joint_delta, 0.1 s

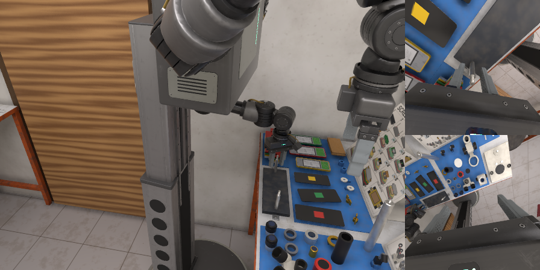R joints 133 34 -123 138 -60 18 -171, 380 -240 481, 0 0 -100, 0 -100 0, 110. L joints -26 -2 3 116 -10 -90 -47, 240 256 57, 0 0 -100, -81 -59 0, 36. Torso joints 929. Base. Camera 267 -738 775, -28 80 -53, 94 34 1

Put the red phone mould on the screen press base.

L498519459503607500734500 B500500500
